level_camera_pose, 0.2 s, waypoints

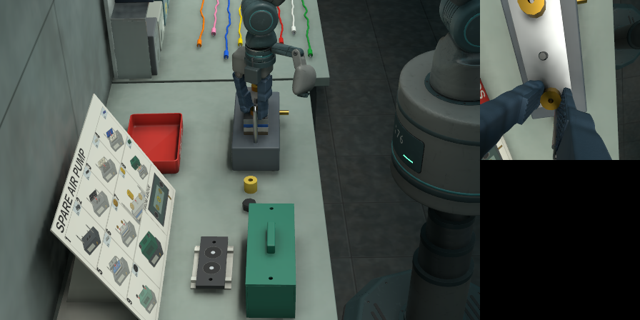R 22 1015 1525, 0 100 0, 89 0 -46, 23. Camera 1146, -1 60 80, 100 2 0
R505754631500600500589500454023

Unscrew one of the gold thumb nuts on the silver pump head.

R506754633500600500600500506000
